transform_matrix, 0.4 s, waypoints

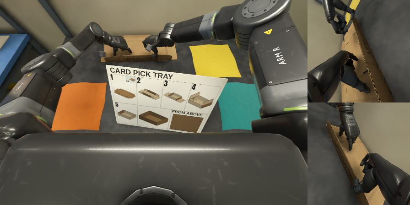R 608 25 58, 9 8 -99, 76 64 12, 29, tips 16 16 107, 16 77 107, 6 43 74, -10 41 66, -21 39 60. L 656 206 16, 32 6 -95, -20 98 0, 68, tips 16 12 123, 15 -98 125, 6 -44 75, -10 -40 66, -22 -39 60. Base. Head 0 66. Camera 59 1 574, 39 0 -92, 0 -100 0
right matrix: -0.643 0.760 0.092 0.608 0.766 0.638 0.078 0.025 0.000 0.121 -0.993 0.058; gripper: 0.029; thumb: 0.016 0.016 0.107; index: 0.016 0.077 0.107; middle: 0.006 0.043 0.074; ring: -0.010 0.041 0.066; little: -0.021 0.039 0.060
left matrix: -0.927 -0.199 0.319 0.656 -0.189 0.980 0.063 0.206 -0.325 -0.002 -0.946 0.016; gripper: 0.068; thumb: 0.016 0.012 0.123; index: 0.015 -0.098 0.125; middle: 0.006 -0.044 0.075; ring: -0.010 -0.040 0.066; little: -0.022 -0.039 0.060
base: 0.000 0.000 0.000
head: 0.001 1.152

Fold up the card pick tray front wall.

right matrix: -0.640 0.763 0.088 0.613 0.768 0.635 0.081 0.025 0.006 0.119 -0.993 0.058; gripper: 0.028; thumb: 0.015 0.016 0.105; index: 0.016 0.077 0.108; middle: 0.006 0.043 0.075
left matrix: -0.927 -0.213 0.310 0.656 -0.199 0.977 0.076 0.206 -0.319 0.008 -0.948 0.009; gripper: 0.067; thumb: 0.015 0.012 0.124; index: 0.018 -0.094 0.127; middle: 0.006 -0.043 0.075; little: -0.021 -0.039 0.060
head: 0.005 1.144
